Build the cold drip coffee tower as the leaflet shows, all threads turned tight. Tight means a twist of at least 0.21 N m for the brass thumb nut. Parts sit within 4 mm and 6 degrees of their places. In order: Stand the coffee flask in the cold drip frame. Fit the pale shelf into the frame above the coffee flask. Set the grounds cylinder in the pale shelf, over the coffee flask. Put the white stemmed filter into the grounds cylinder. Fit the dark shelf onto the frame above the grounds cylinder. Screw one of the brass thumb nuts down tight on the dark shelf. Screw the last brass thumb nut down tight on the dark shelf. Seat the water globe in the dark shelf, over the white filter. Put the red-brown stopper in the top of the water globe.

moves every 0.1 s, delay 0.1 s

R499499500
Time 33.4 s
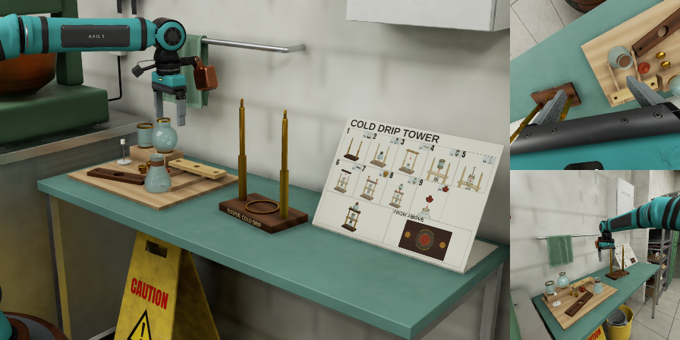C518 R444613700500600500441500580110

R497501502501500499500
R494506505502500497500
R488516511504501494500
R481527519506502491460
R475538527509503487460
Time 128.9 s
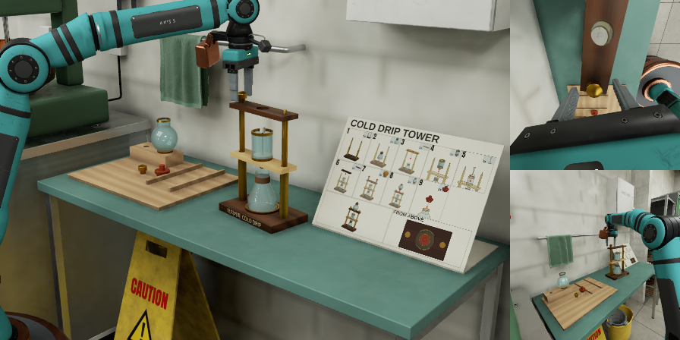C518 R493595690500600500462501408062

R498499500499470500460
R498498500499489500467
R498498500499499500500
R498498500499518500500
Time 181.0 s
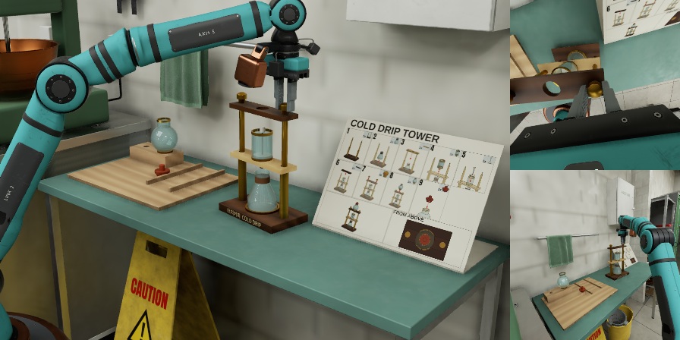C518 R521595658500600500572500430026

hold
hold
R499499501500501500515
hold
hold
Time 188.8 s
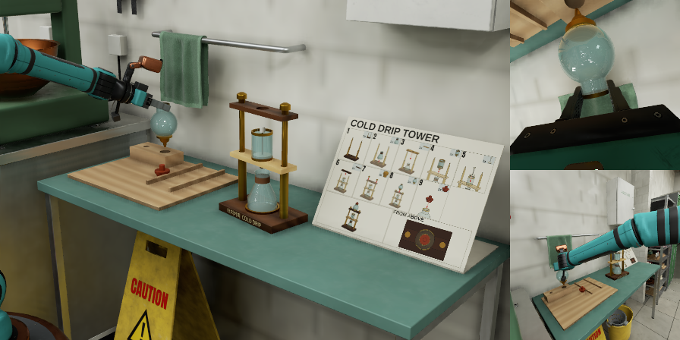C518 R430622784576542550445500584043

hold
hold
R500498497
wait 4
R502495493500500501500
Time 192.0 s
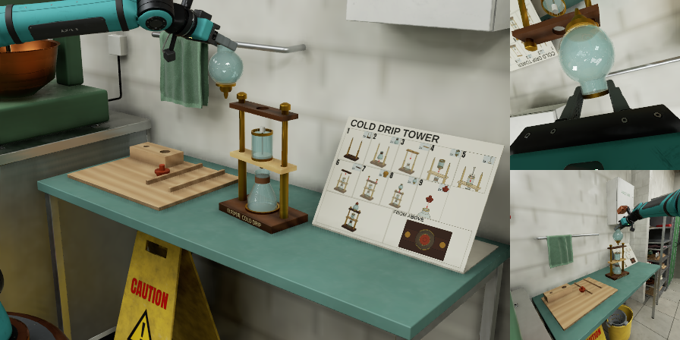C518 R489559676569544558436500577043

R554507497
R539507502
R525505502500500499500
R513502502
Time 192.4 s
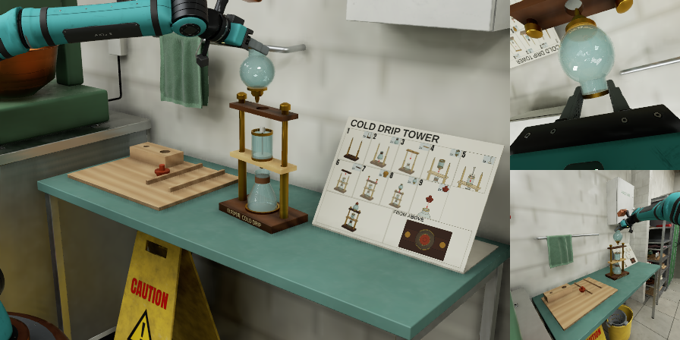C518 R507561675569543558436499577043

hold
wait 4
R498498501
R497498502
hold
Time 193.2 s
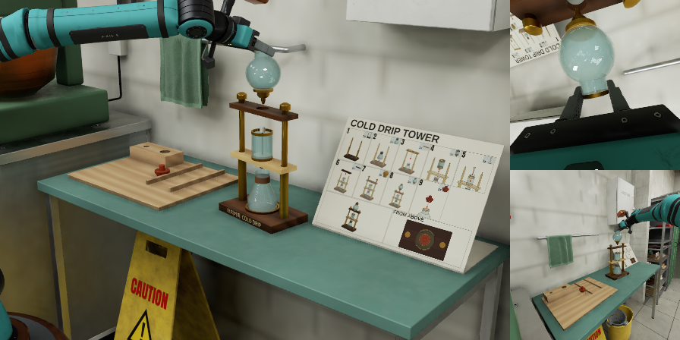C518 R510562675569543558436500576043

hold
R498498500
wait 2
R499502500
R499507500
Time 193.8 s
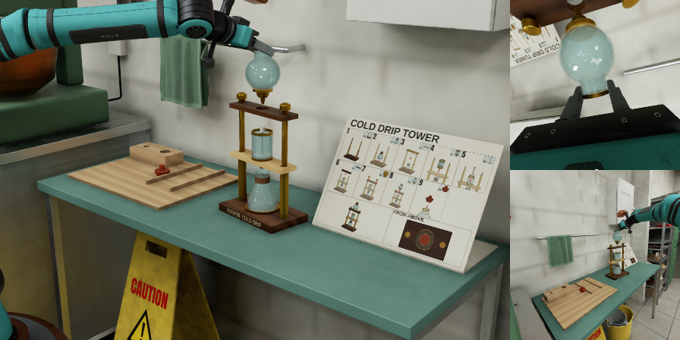C518 R509562676569543558436500576043

R499513500
R499518500
R498520501
R498521501
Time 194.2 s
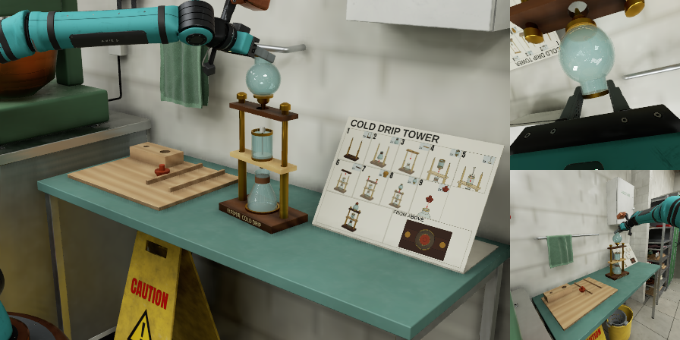C518 R510567676569543558436500576043

R498517500
R498512500
R498506500
hold
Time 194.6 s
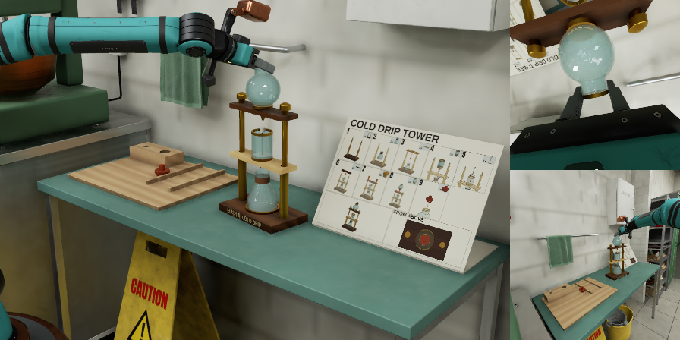C518 R510573676569543558436500577043

R498499500
hold
hold
R499499500500500500516
hold
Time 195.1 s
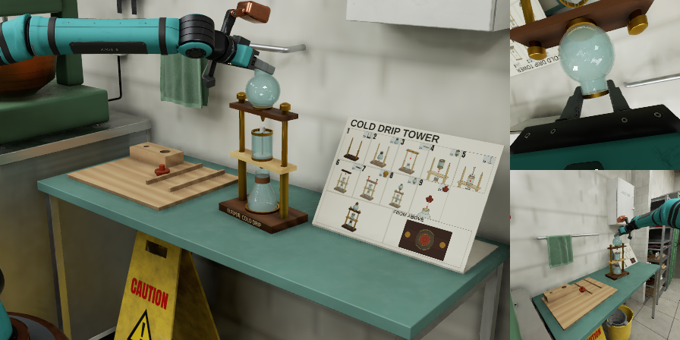C518 R510573676569543558436499576043

hold
hold
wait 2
R493495496
R486491492
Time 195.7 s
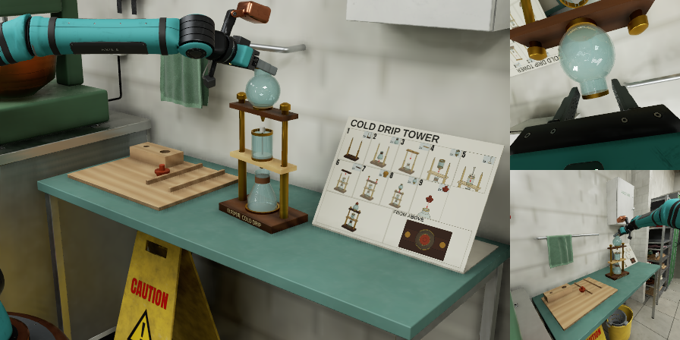C518 R510573676569543558436500576059

R471484487
R457481487
R445485494
R439493506499500501500
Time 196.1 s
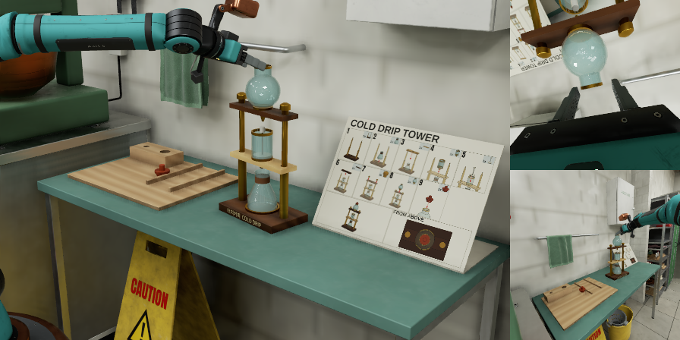C518 R500569672569542558436500576059

R438512522497499503500
R440528535495498506500
R445544544492498509500
R451552549491497511500
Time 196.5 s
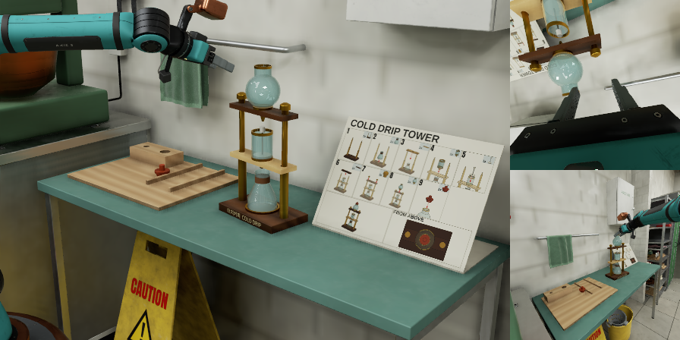C518 R481573679567547558435500576059

R456557551490497512500
R459559551490497512485
R460560551489497512500
R461560551489496512500
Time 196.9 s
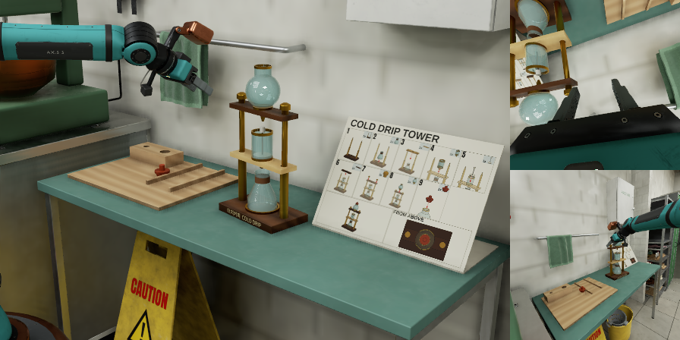C518 R466593696558561553433500574049

R462561552489496512500
R462561551489497512500
R462561551489497512500
R461560551489497512500
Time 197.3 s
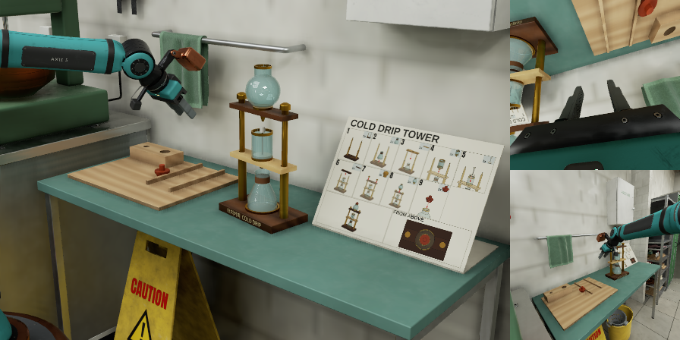C518 R454613713548575546430500572044

R462560551489496512500
R462560551489496512500
R463559550489497511500
R463557548490497511500
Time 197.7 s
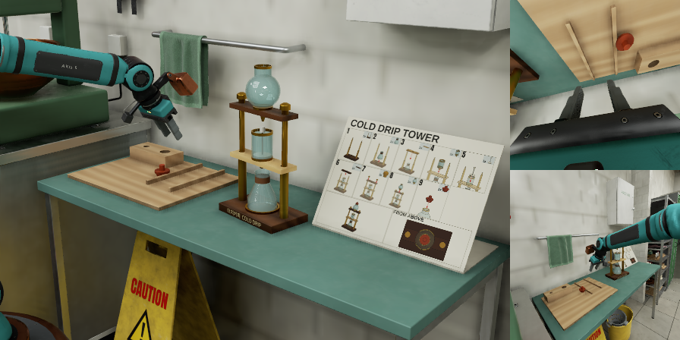C518 R441634730536586537428500569044

R467550542491498510500
R473542535492498508500
R480530525494498506500
R487519517496498504500
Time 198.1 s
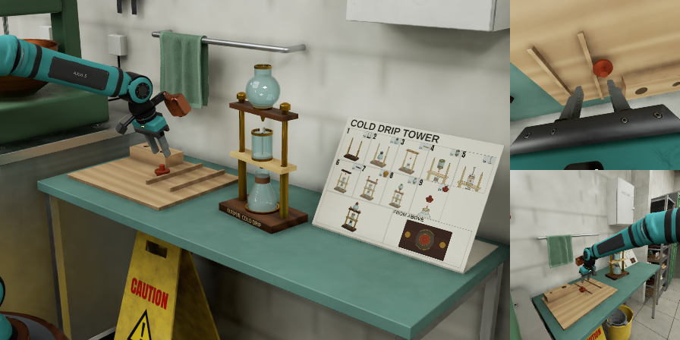C518 R431650743526593527426500567044

R492509509
R496503503
hold
hold
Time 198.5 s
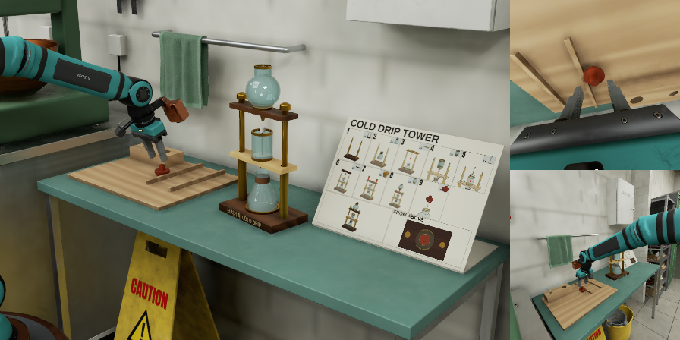C518 R428654747523594525425500566044

hold
hold
hold
R500499499
R501499499
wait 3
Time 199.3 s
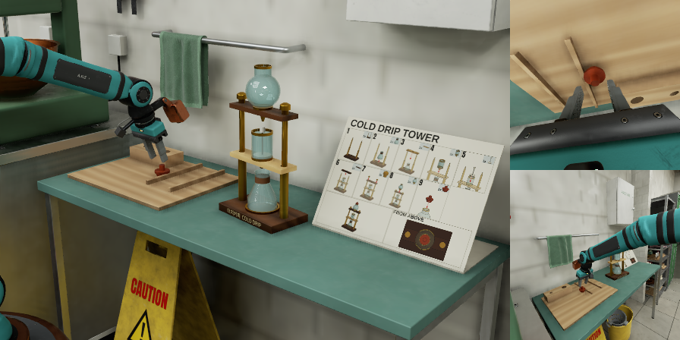C518 R428654747523594526425500566044

R500503500
R502508501
R504516503
R505520505
R504519505
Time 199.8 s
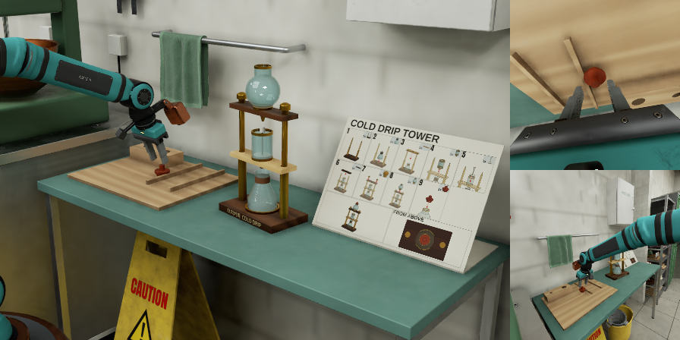C518 R429657747523594526425500566044

R503514504
R501507502
hold
hold
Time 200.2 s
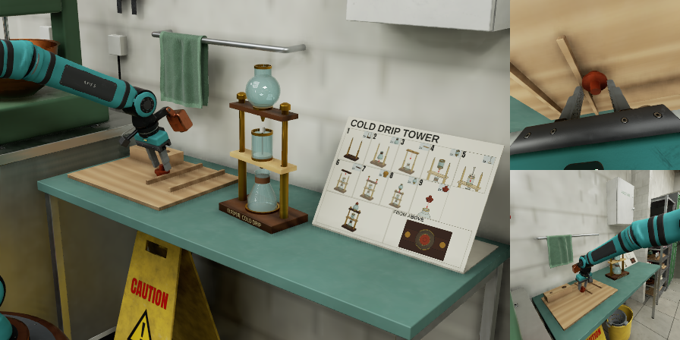C518 R430662749523594526425500566044

R500499499500500500460
R500499499500500500460
R500499499500501500461
hold
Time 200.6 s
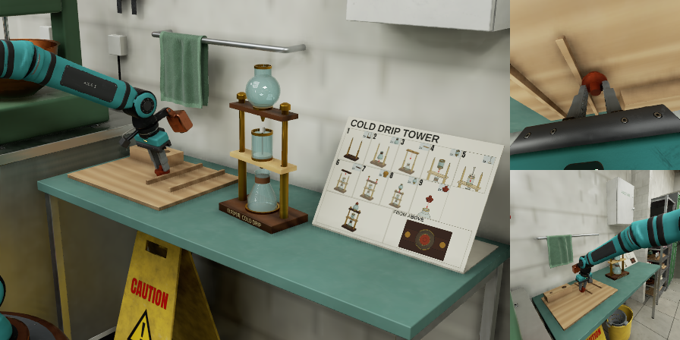C518 R430663749523594525425500566017

R499498500
R499495500
R499490499
R500482499
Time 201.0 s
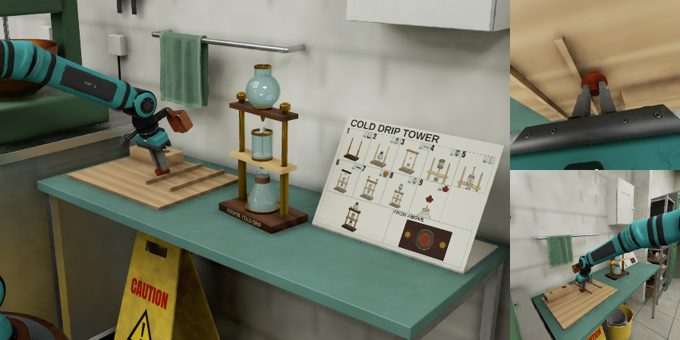C518 R430663749523594525426500567016

R500475499
R500472499
R499473499
R499478499
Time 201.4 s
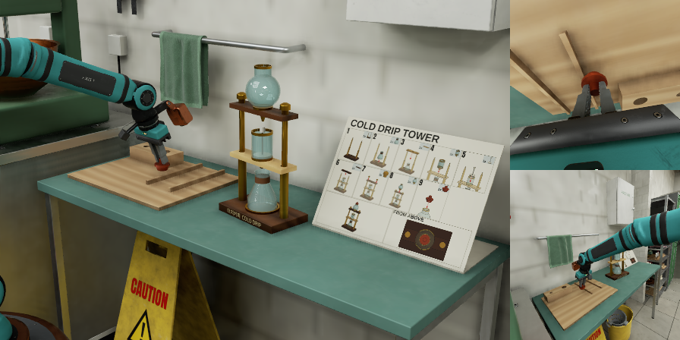C518 R430656749523594525426500567016

R499485499
R500492500
R500496500
hold
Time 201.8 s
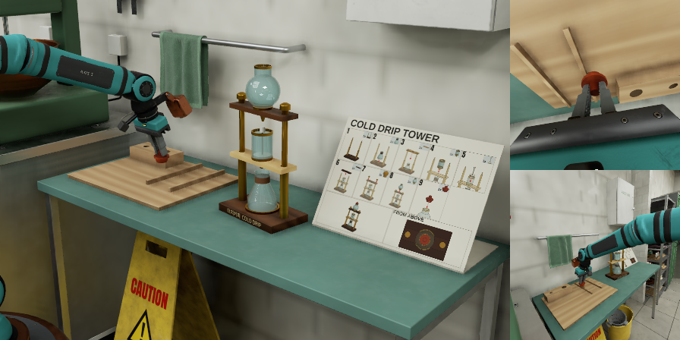C518 R430651749523594525426500567016

hold
R502494496
R506488491
R514476482
R520465473500501500500
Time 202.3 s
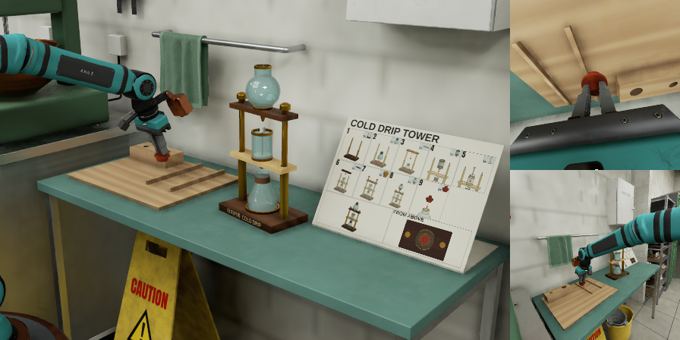C518 R431649748523594525426500567016

R528454464500502500500
R532447458500503500500
R535443455500503500500
R535441454500503500500
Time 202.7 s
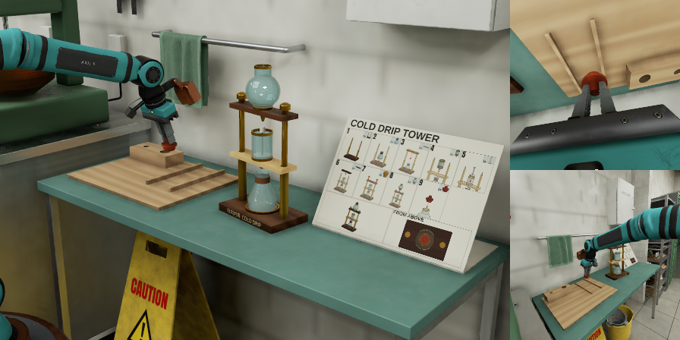C518 R439636738523594525427500568016

R535441454500503499500
R535441454499503499500
R536442454499503499500
R536442455
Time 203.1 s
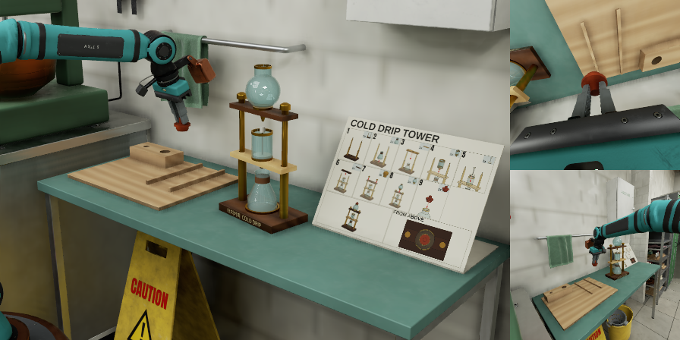C518 R451617723524594525429499570016

R536442455500503500500
R535441454
R535441454500503500500
R535441454499503499500
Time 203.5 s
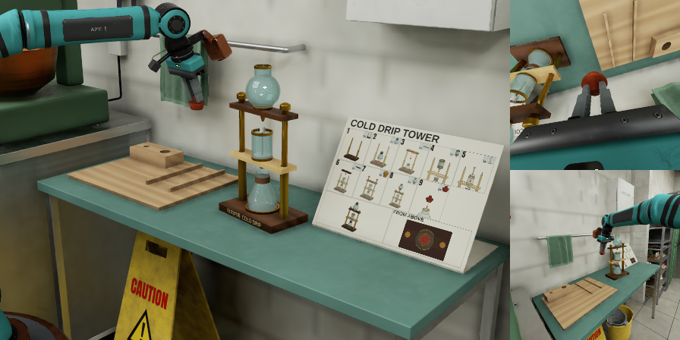C518 R464598708524594524431499572016

R536442455499503499500
R538443455499503499500
R542446456500503500500
R546450457
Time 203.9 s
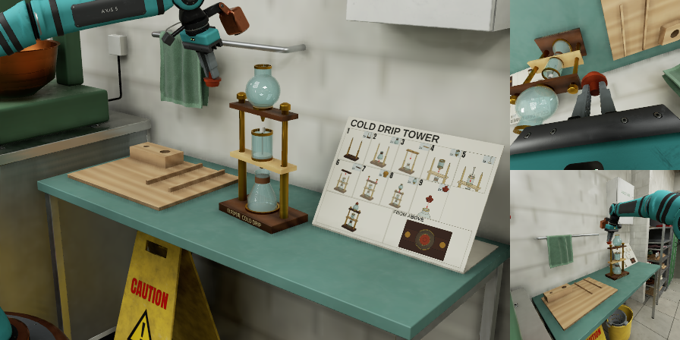C518 R476579693526594523433500575016

R550457460500502500500
R554466464
R553478473
R548489481
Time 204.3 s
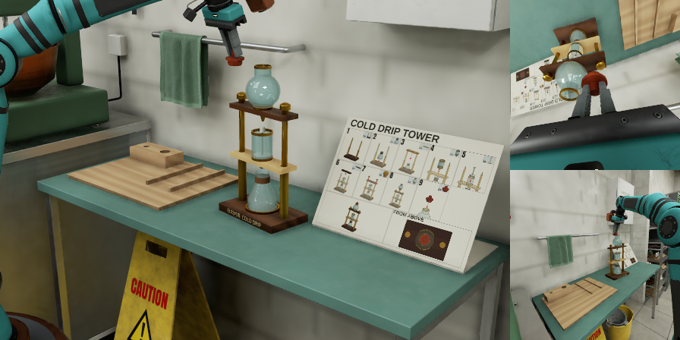C518 R492564680526594522435500576016

R536496489
R523499494
R512499497
hold
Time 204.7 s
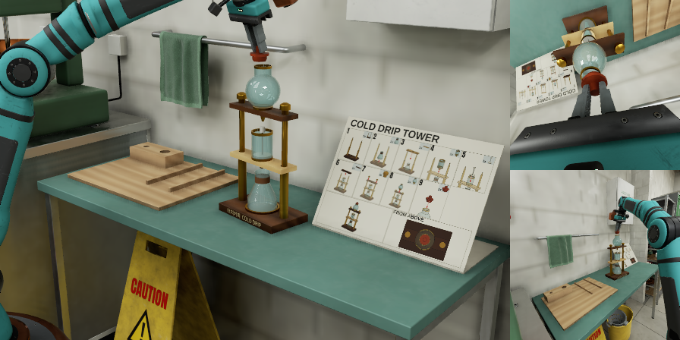C518 R507561674526594522435500576016

hold
hold
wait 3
R497498501
R497498502
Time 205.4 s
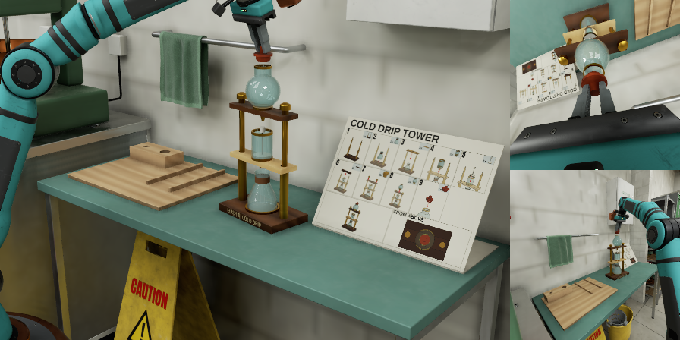C518 R508561674526594522435500576016

hold
hold
hold
R498502500
R498506500
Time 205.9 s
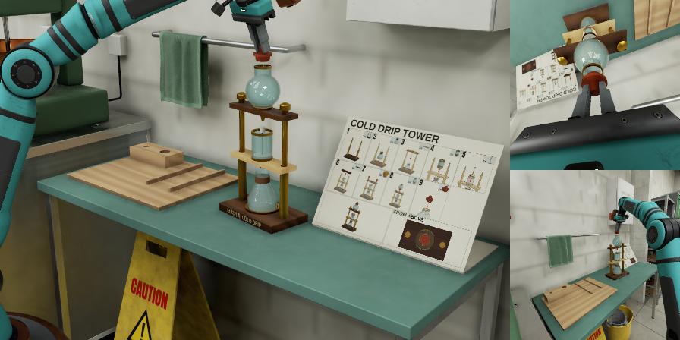C518 R508561675526594522435500576016

R498511500
R499515500
R499516500
R499516501
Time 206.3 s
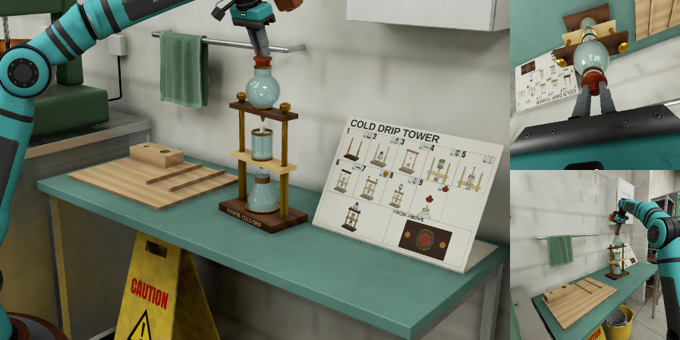C518 R508565674526594522435500576016

R499512501
R499509501
R500510501
hold
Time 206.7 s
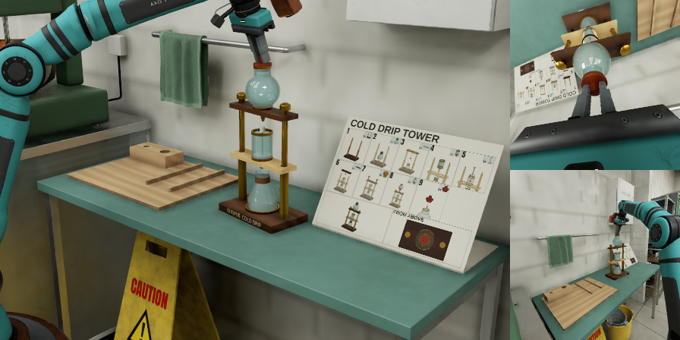C518 R508568674527594522435501576016

R500506501
R499502501
R499500501
R498499500
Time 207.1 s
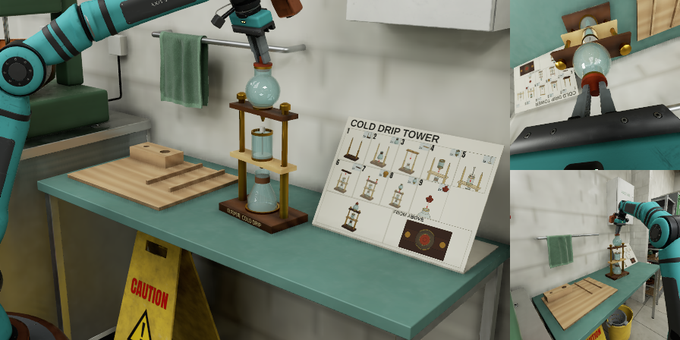C518 R508568674527594522435500576016

hold
hold
hold
R498499500500500500516
hold
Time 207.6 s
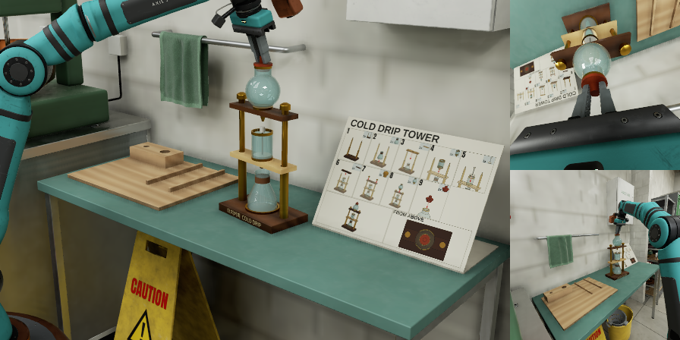C518 R508568674526594522435500576016

hold
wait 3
R498492500
R497485500
R493474497
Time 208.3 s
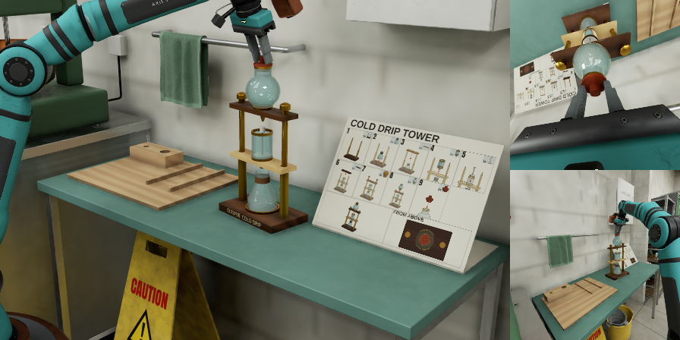C518 R508568674526594522435500576032

R487466492500500500538
R475466481
R464471472
R459479468
